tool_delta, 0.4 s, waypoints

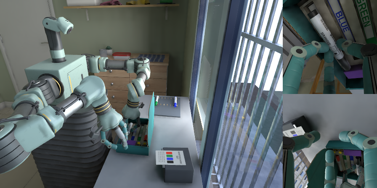R -86 468 536, 34 94 -5, -55 24 80, 39, tips 0 -28 146, 24 14 146, -24 14 146. L -84 588 787, -21 98 3, 97 21 -14, 11, tips 0 22 146, 8 -6 144, -6 -6 145. Base. Camera 626, -1 44 90, 100 2 0

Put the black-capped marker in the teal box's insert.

R500500500500500500501t500500500i500500500m500500500 L500501501499500500489t500494498i497503498m503503498 B500500500
